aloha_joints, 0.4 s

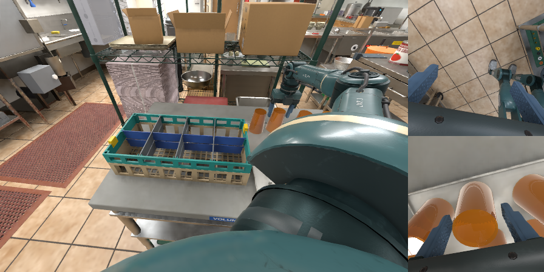R joints 67 88 -80 46 -81 80 7, 281 -755 93, 1 0 -100, -77 -64 0, 74. L joints 109 83 -91 106 -82 107 -155, 374 433 257, 0 0 -100, 0 -100 0, 110. Torso joints 432. Base. Head -45 42. Camera 89 -59 517, 53 -52 -67, -70 -71 0
[1.901, 1.445, -1.581, 1.855, -1.438, 1.862, -2.712, 1.00, 1.174, 1.545, -1.405, 0.809, -1.414, 1.392, 0.121, 0.67, 0.432, 0.000, 0.000, 0.000, -0.781, 0.732]

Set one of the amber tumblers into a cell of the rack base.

[1.901, 1.445, -1.581, 1.855, -1.438, 1.862, -2.712, 1.00, 1.174, 1.545, -1.405, 0.809, -1.414, 1.392, 0.121, 0.58, 0.432, 0.000, 0.000, 0.000, -0.781, 0.732]
